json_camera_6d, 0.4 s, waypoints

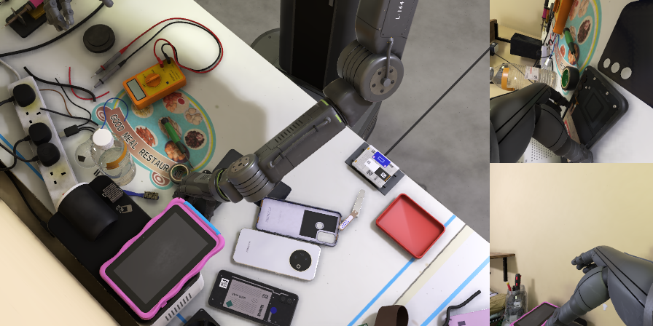R -256 -249 1160, 50 84 18, -51 46 -73, 81, tips 13 -10 103, 18 89 104, 3 90 105, -11 90 102, -24 88 86. L -109 89 1455, -30 69 66, 78 57 -26, 50, tips 10 3 104, 11 -81 106, 6 -37 53, -8 -33 49, -18 -33 44. Base. Camera 1380, -3 -39 -92
{"right": {"position": [-0.256, -0.249, 1.160], "rotation": [0.698, -0.273, -0.662, -0.509, 0.462, -0.727], "gripper": 0.081, "thumb": [0.013, -0.010, 0.103], "index": [0.018, 0.089, 0.104], "middle": [0.003, 0.090, 0.105], "ring": [-0.011, 0.090, 0.102], "little": [-0.024, 0.088, 0.086]}, "left": {"position": [-0.109, 0.089, 1.455], "rotation": [0.554, -0.436, 0.709, 0.778, 0.573, -0.256], "gripper": 0.050, "thumb": [0.010, 0.003, 0.104], "index": [0.011, -0.081, 0.106], "middle": [0.006, -0.037, 0.053], "ring": [-0.008, -0.033, 0.049], "little": [-0.018, -0.033, 0.044]}, "base": [0.000, 0.000, 0.000]}

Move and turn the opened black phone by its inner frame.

{"right": {"position": [-0.256, -0.248, 1.160], "rotation": [0.698, -0.273, -0.662, -0.509, 0.461, -0.727], "gripper": 0.081, "thumb": [0.013, -0.010, 0.103], "index": [0.018, 0.089, 0.104], "middle": [0.003, 0.090, 0.105], "ring": [-0.011, 0.090, 0.102], "little": [-0.024, 0.088, 0.086]}, "left": {"position": [-0.109, 0.084, 1.444], "rotation": [0.553, -0.438, 0.708, 0.779, 0.573, -0.254], "gripper": 0.035, "thumb": [0.014, -0.029, 0.104], "index": [0.014, -0.049, 0.105], "middle": [0.006, -0.038, 0.053], "ring": [-0.008, -0.035, 0.047], "little": [-0.018, -0.035, 0.042]}, "base": [0.000, 0.000, 0.000]}
